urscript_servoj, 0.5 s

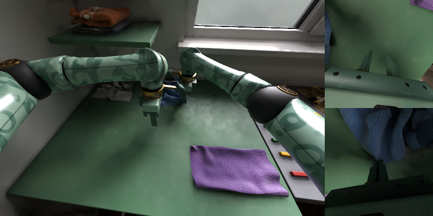R joints 97 5 -79 48 111 -110 -7, 671 -63 789, 2 0 -100, 100 -8 2, 3. L joints 106 24 -88 104 130 -111 26, 487 57 842, -7 -3 -100, -100 1 7, 34. Torso joints 169. Base. Head 5 48. Camera 226 7 1198, 67 6 -74, 9 -100 0
servoj([1.7009, 0.0802, -1.3734, 0.8431, 1.9341, -1.9218, -0.1223]) # right
rq_move(248) # right
servoj([1.8585, 0.4154, -1.5410, 1.8156, 2.2607, -1.9289, 0.4467]) # left
rq_move(176) # left
set_torso([0.169])
set_base([0.000, 0.000, 0.0000])
set_head([0.0857, 0.8361])

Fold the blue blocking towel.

servoj([1.6822, 0.3829, -1.4107, 1.3307, 2.0133, -1.9586, 0.2181]) # right
rq_move(241) # right
servoj([1.8577, 0.4150, -1.5415, 1.8147, 2.2604, -1.9290, 0.4462]) # left
